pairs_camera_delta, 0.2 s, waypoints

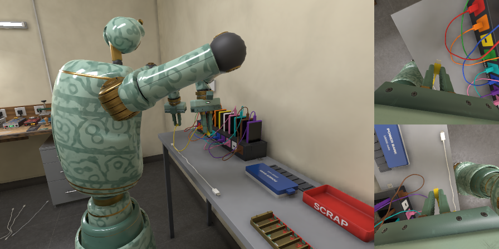R 81 19 829, 10 99 13, -93 13 -34, 11. L -53 -6 1160, 10 89 45, 96 3 -27, 15. Base. Camera 406, -4 -96 -26

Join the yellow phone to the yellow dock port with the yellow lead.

R: position x=+5 y=-28 z=+25 rotation rx=+8.5 ry=-1.3 rz=+3.4 grip=-11 | L: position x=+8 y=-10 z=-2 rotation rx=+0.8 ry=+9.1 rz=+2.8 grip=-15 | base forward=+0 left=+0 turn_left=+0.0
